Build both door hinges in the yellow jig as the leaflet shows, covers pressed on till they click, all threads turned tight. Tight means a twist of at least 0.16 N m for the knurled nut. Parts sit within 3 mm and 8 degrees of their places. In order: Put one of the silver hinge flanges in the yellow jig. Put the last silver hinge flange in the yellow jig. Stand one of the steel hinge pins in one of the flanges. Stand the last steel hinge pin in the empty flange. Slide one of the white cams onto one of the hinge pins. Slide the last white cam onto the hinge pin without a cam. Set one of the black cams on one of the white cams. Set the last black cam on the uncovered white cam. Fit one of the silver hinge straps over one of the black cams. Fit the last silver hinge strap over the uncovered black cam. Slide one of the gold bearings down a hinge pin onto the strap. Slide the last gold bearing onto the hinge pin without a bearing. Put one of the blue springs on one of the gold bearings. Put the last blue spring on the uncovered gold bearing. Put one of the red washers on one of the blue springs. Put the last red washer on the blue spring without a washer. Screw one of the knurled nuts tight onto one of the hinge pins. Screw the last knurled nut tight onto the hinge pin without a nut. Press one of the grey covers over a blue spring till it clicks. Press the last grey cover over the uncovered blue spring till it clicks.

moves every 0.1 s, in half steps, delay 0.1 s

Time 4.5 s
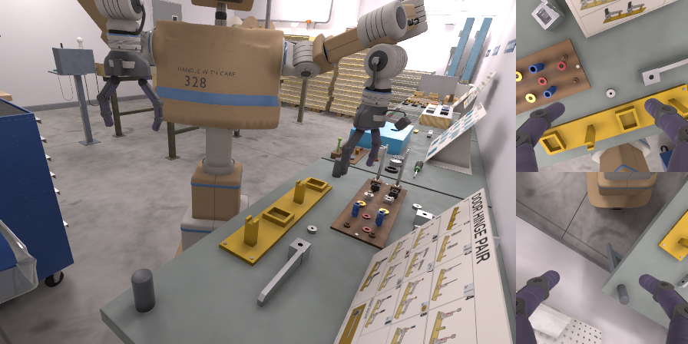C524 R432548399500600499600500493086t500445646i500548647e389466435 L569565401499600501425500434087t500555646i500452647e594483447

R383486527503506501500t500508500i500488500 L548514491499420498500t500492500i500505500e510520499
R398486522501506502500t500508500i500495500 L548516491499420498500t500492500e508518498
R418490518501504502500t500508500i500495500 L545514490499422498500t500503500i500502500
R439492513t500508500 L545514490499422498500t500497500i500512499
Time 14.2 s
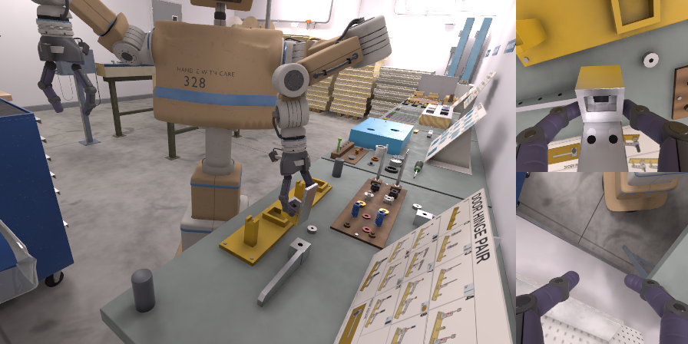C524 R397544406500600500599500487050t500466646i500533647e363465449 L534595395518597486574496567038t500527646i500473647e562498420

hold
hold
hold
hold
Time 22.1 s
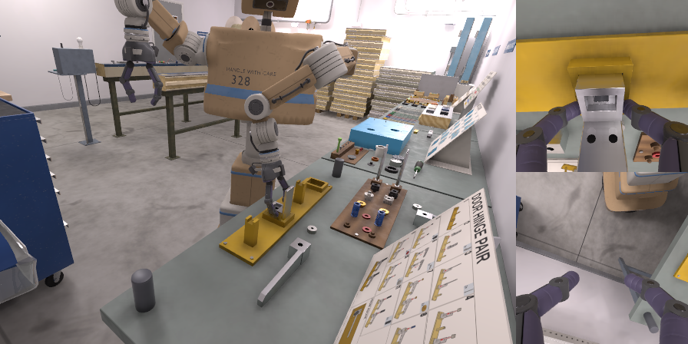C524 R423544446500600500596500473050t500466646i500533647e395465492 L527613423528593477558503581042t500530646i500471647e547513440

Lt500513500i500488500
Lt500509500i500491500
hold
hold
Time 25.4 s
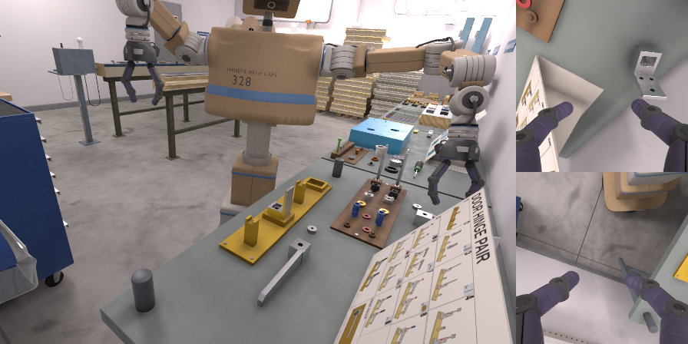C524 R424544446500600500596500473050t500466646i500533647e395465492 L631581393499595467600501500065t500541646i500460647e638501467

L602526512497518497500e508532506
L576534509497510497500e499522496
L551538507e497518490
L522534503499502498500
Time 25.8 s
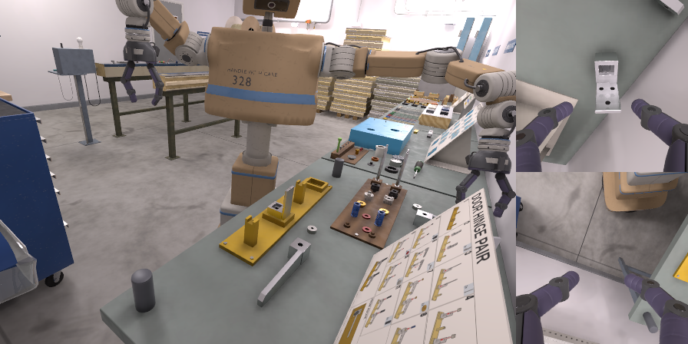C524 R424544446500600500596500473050t500466646i500533647e395465492 L651588395496594466599500489065t500541646i500460647e640507470

L505524503
L499510503
hold
hold
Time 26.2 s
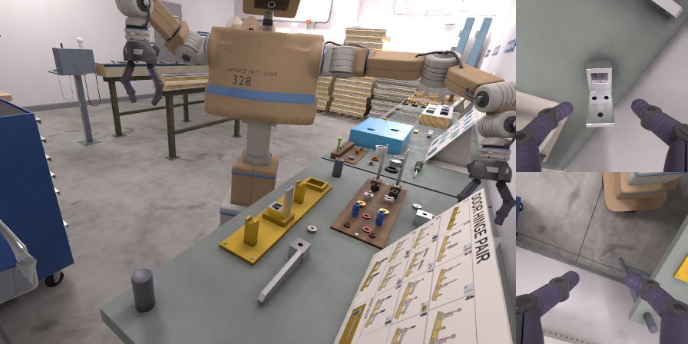C524 R424544446500600500596500473050t500466646i500533647e395465492 L653592395496594466599500488065t500541646i500460647e640509469

hold
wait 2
L494496502
L494494502
hold
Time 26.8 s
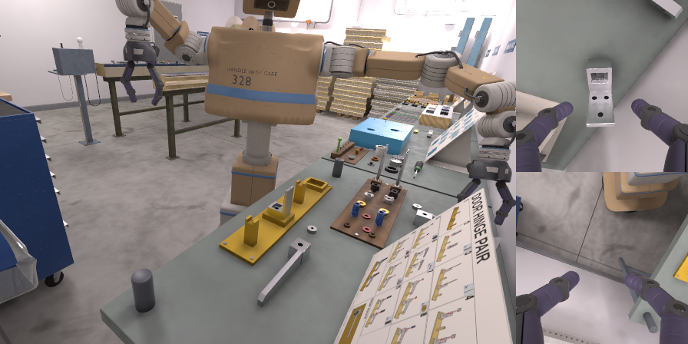C524 R424544446500600500596500473050t500466646i500533647e395465492 L653592395496594466599500488065t500541646i500460647e640509469

hold
hold
L496508499
L494518495
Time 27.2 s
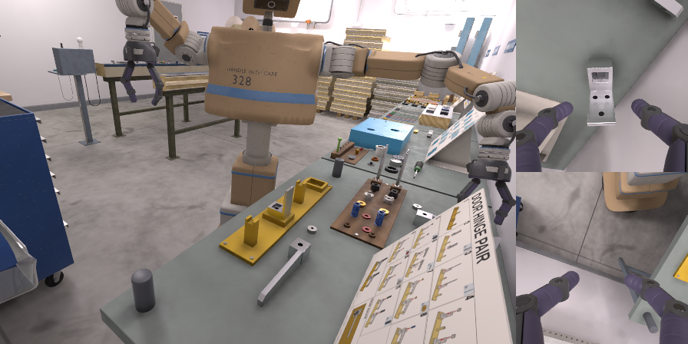C524 R424544446500600500596500473050t500466646i500533647e395465492 L653592394496594466599500488065t500541646i500460647e640509469

L494528494498500501500
L493532492
L494538487
L495542485
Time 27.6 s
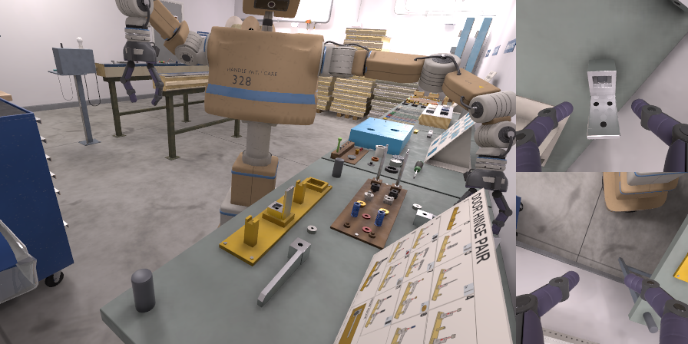C524 R424544446500600500596500473050t500466646i500533647e395465492 L651599392496594466599500488065t500541646i500460647e638512466

L495544485
L496544487
L496540489
L496534489
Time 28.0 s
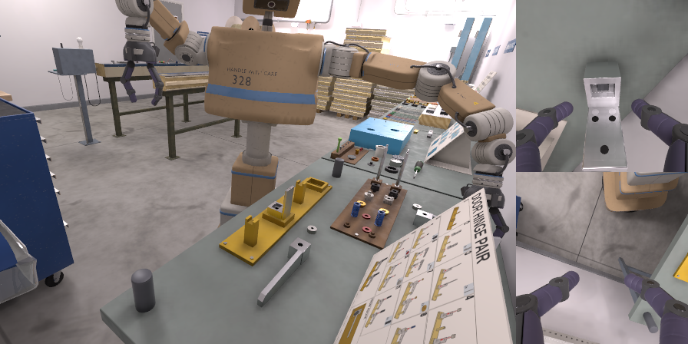C524 R424544446500600500596500473050t500466646i500533647e395465492 L651609389495594466599501488065t500541646i500460647e633518460

L497526490
L498520494
L497512497
L497508499
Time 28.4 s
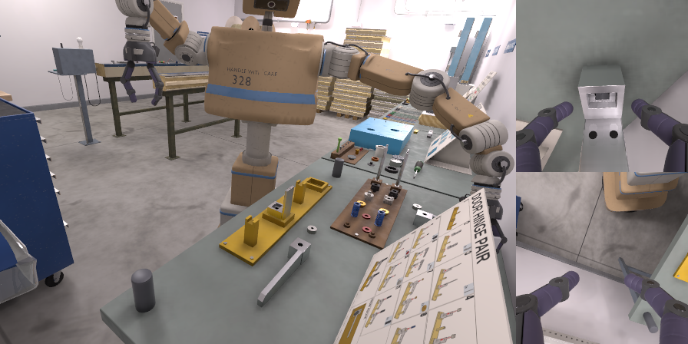C524 R424544446500600500596500473050t500466646i500533647e395465492 L651615386495594466599501488065t500541646i500460647e628524456

hold
L497498503
L497496503
hold
Lt500495500i500505500
hold
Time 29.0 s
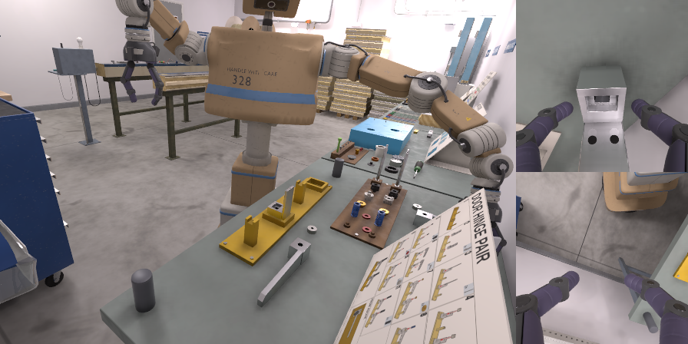C524 R424544446500600500596500473050t500466646i500533647e395465492 L651617386496594466599500488065t500541646i500460647e627525455

Lt500495500
Lt500495500i500505500
Lt500495500i500505500
Lt500495500i500505500
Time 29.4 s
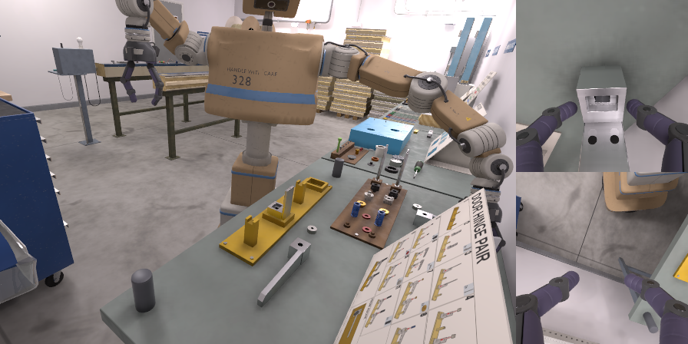C524 R424544446500600500596500473050t500466646i500533647e395465492 L651617386496594466599500488053t500535646i500465647e627525455

Lt500495500i500506500
Lt500495500i500506500
Lt500495500i500506500
L497496503500502500500t500500499i500506500
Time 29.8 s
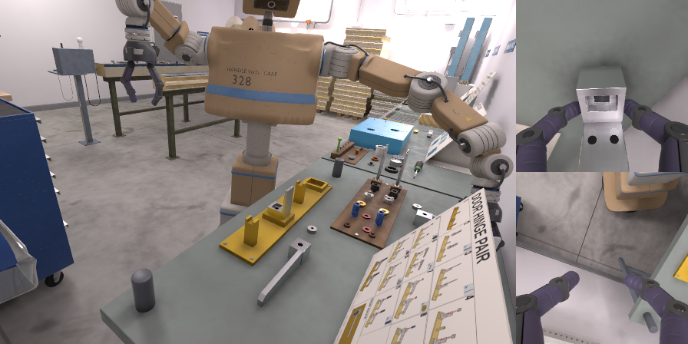C524 R424544446500600500596500473050t500466646i500533647e395465492 L651617386496594466599500488042t500530646i500471647e627525455

Lt500494499i500509498
Lt500485495i500522492
Lt500475492i500532486
Lt500474491i500534485
L497492505t500474491i500534485
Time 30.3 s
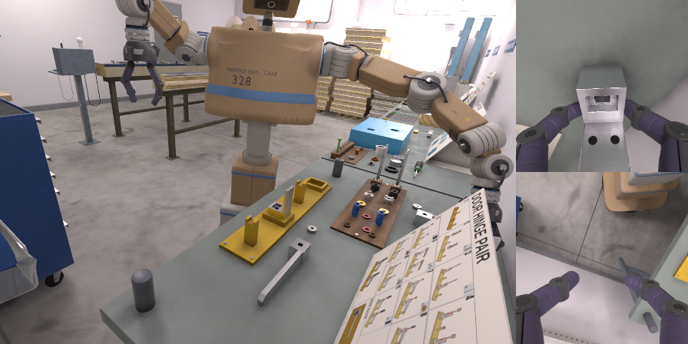C524 R424544446500600500596500473050t500466646i500533647e395465492 L651617386495594466599500488038t500528646i500474646e627526455

L497482505
L497470503
L497454503i500535485
L494446506
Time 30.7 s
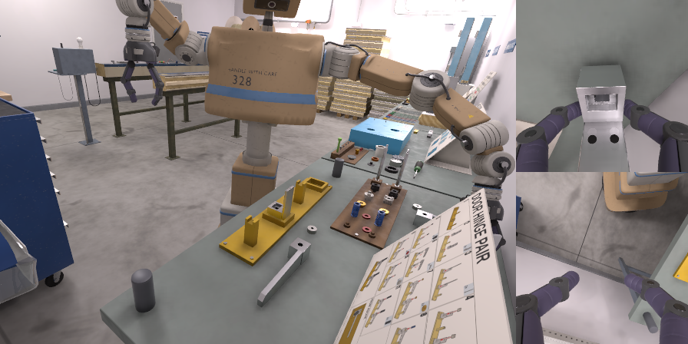C524 R424544445500600500596500473050t500466646i500533647e395465492 L651614386495594466599500488038t500528646i500474647e628524455

L483446512500498500500
L468456517500496500500
L447464523500494500500
L430468531502492499500
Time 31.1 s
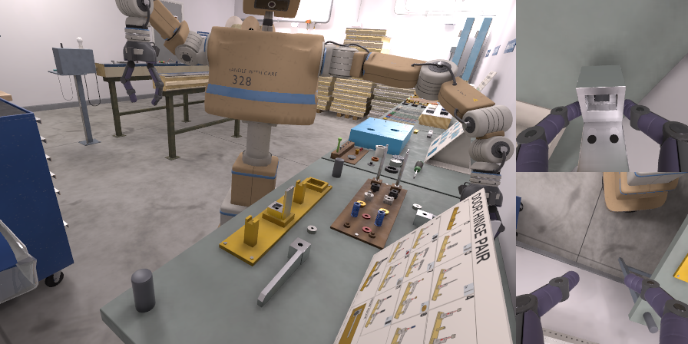C524 R424544446500600500596500473050t500466646i500533647e395465492 L647606388497594466599500490038t500528646i500474647e633516460

L409466537504490499500e520472523
L394466542504486501500
L387468546504482501500
L385470547504480499500
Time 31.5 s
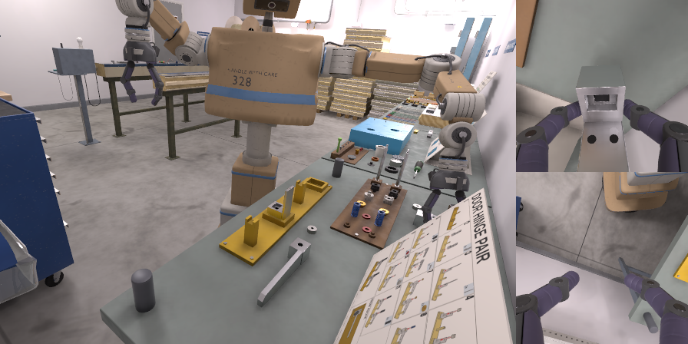C524 R424544446500600500596500473050t500466646i500533647e395465492 L628600395501595467600499499037t500527646i500474647e638511467

L381470548504480499500
L382470546506480500500
L381470548506480500500e449478439
L383472548504482499500e436476432
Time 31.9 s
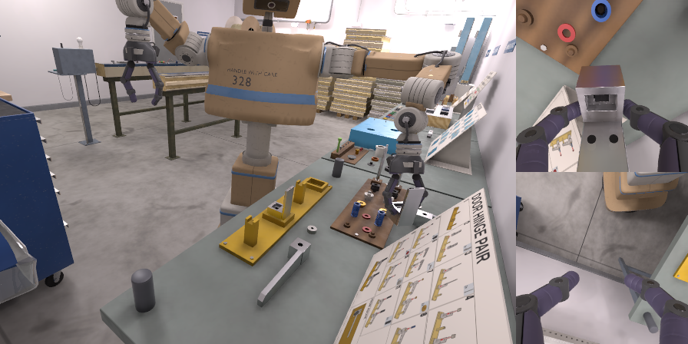C524 R424544446500600500596500473050t500466646i500533647e395465492 L604595405506595470599498514037t500527646i500473647e635509462

L389472546504484499500e426468431
L400476542504486499500e417454436
L415478535502490499500e420452448
L432480530502492499500e427464460
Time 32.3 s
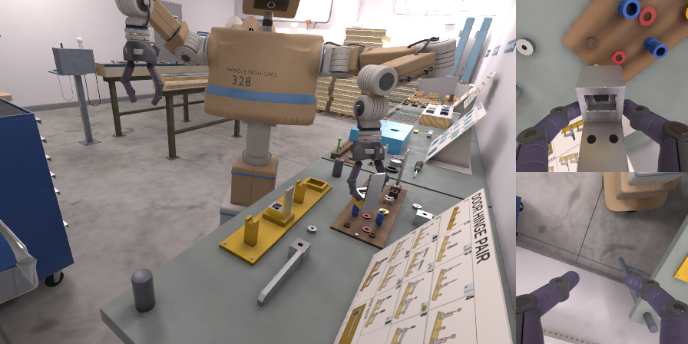C524 R424544446500600500596500473050t500466646i500533647e395465492 L582591413510596472597496524037t500527646i500473647e621502449

L450484522e443472474
L464488518502498499500e457476482
L480490510e472486490
Le491494497
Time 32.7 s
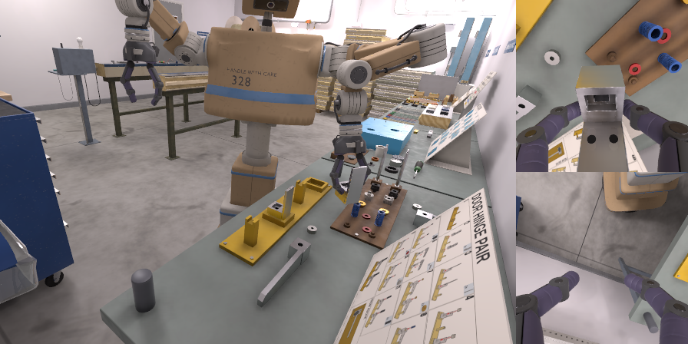C524 R423544446500600500596500473050t500466646i500533647e395465492 L572589417512596473596496527037t500527646i500473647e608495443

hold
L501494504
hold
hold
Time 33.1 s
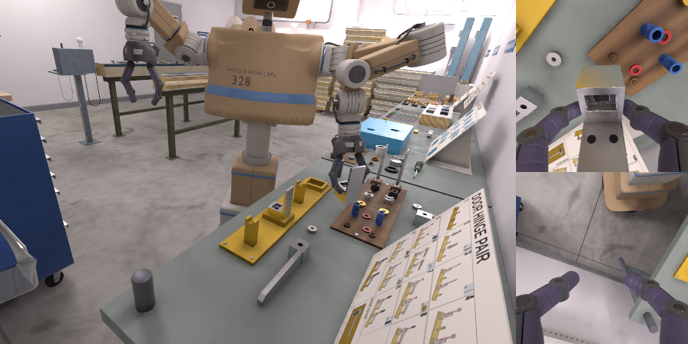C524 R424544446500600500596500473050t500466646i500533647e395465492 L572589417512596474596496527037t500527646i500473647e608495443

hold
L501494504
hold
hold
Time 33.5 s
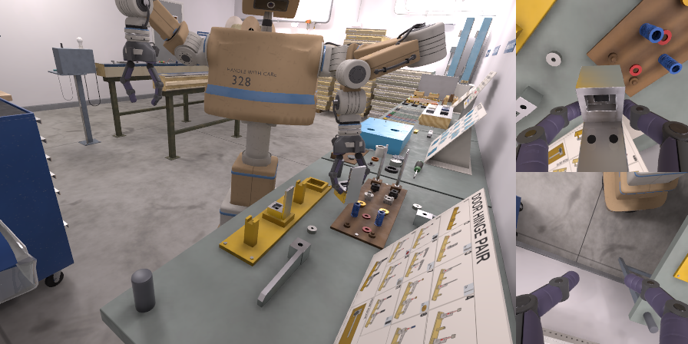C524 R424544446500600500596500473050t500466646i500533647e395465492 L572589417512596474596496527037t500527646i500473647e608495443

hold
B499499503
B495497513
B491493528
B487488542
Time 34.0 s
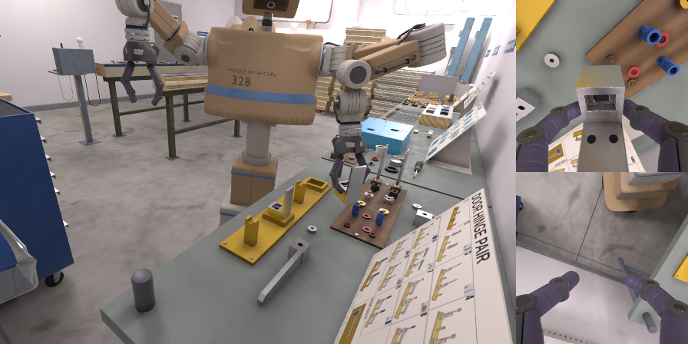C524 R424545445500600500597500475050t500466646i500533647e395465492 L574590419512596474596496528037t500527646i500473647e609495445

B484484554
B481482565
B479480573
B478479574
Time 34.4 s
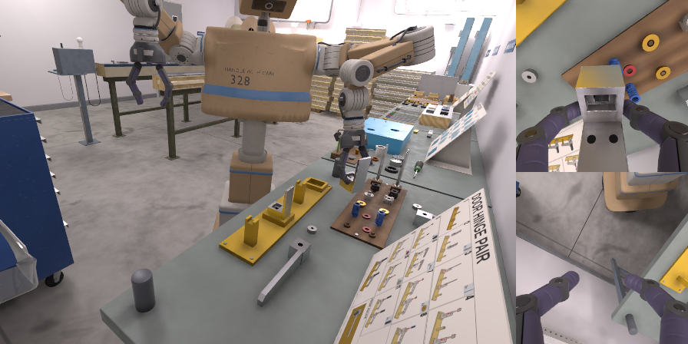C524 R433544440500600500600500492050t500466646i500533647e397465479 L585589441516596476589496545037t500527646i500473647e616495477

B477478576
B478479573
B480481566
B483484556
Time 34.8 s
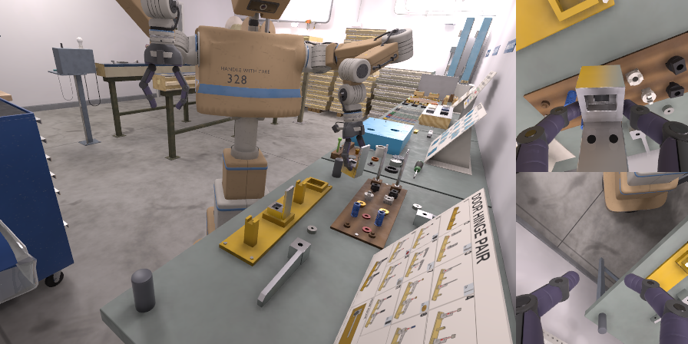C524 R444544436500600500599500511050t500466646i500533647e400465469 L592589466520596480579496561037t500527646i500473647e616495503

B487487544
B491492529
B495496514
hold
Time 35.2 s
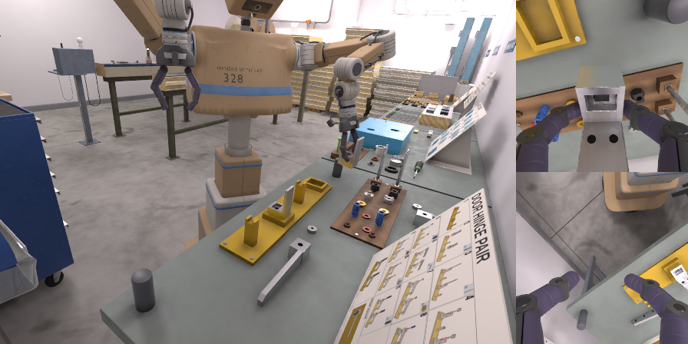C524 R451544434500600500597500524050t500466646i500533647e404465461 L594589483523596483571496571037t500527646i500473647e613495523

hold
hold
hold
L482500502500498500500
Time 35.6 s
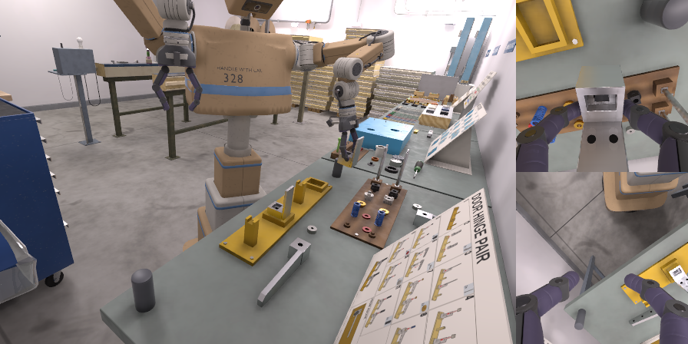C524 R451544434500600500597500525050t500466646i500533647e404465461 L594590484523596483570496571037t500527646i500473647e613495524

L466510498500496500500
L450520495502492499500
L437526493502488499500
L426530490502484499500e431514428
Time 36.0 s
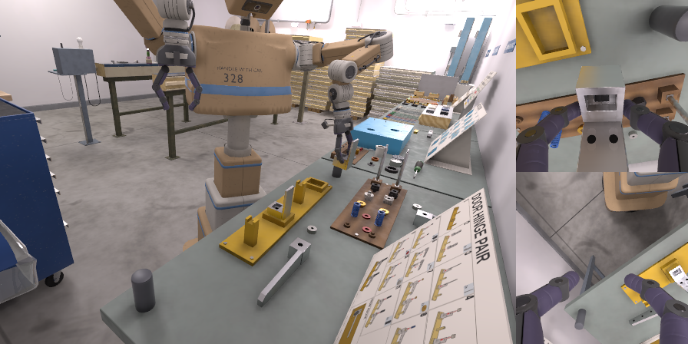C524 R451544435500600500597500525050t500466646i500533647e403465461 L589593484524596485568495573037t500527646i500473647e609497518

L421534489501484497500e415510424
L431530493501486497500e426518440
L440524496502490499500e442524457
L456516499e462520474
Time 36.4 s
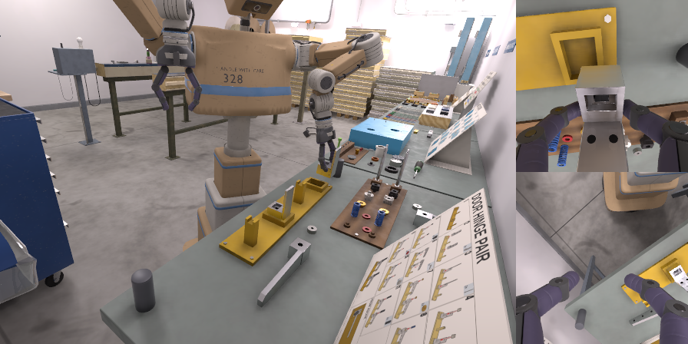C524 R451544434500600500597500525050t500466646i500533647e403465461 L574601481527596489559493580038t500527646i500473647e593501504

L471510501500498500500e476514484
L485500500e489504493
L494496502e495500497
Le503498501
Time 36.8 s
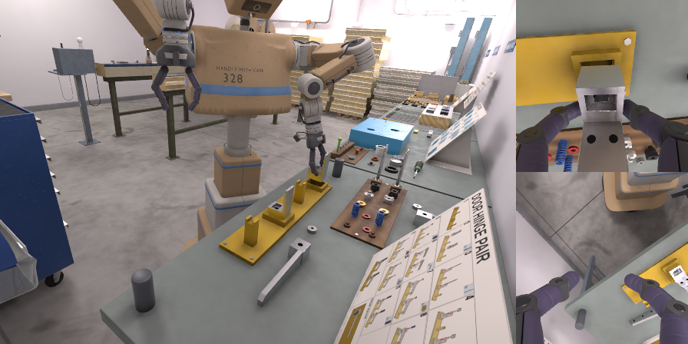C524 R451544434500600500597500525050t500466646i500533647e403465461 L567604481527596490557492582038t500527646i500473647e587504499

hold
L501494502498500501500
L501498502
L503502503499502503500
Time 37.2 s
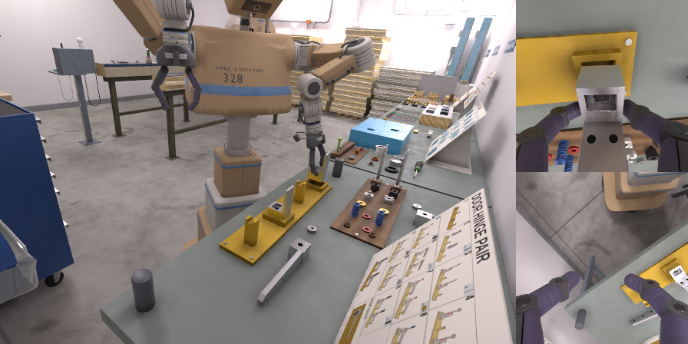C524 R451544434500600500597500525050t500466646i500533647e403465461 L567604480527596490557493582038t500527646i500473647e587505499

L503504503497502503500
L503504503
L501504504499500503500
L501504502
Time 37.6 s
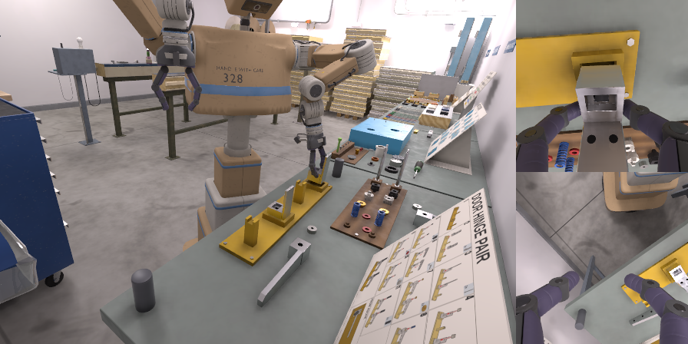C524 R451544434500600500597500525050t500466646i500533647e403465461 L567607480525596488558495581038t500527646i500473647e589506500

L501504502
L499500503
L498496501
L499494496
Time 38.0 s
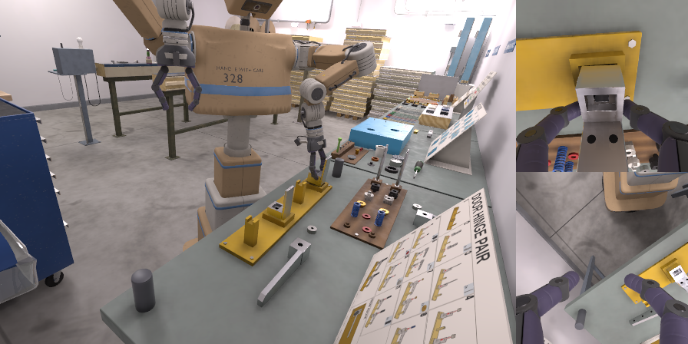C524 R451544434500600500597500525050t500466646i500533647e403465461 L568609480524596488558496581038t500527646i500473647e589508500

L501494496
L500494500497500499500
L499496503493500498500
L500498506491500499500
